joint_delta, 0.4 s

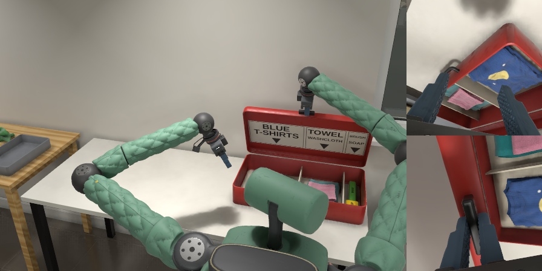R joints 112 19 -82 75 85 -95 -35, 914 10 427, 43 0 -90, -90 -2 -43, 12. L joints 117 72 -93 122 114 -77 -9, 629 304 280, 20 -41 -89, 88 47 -2, 59. Torso joints 458. Base. Camera -812 -110 1146, 84 30 -44, 33 -95 -3

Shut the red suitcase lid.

R504519491548484523532497 L501500500499501499500500 T499 B500500500
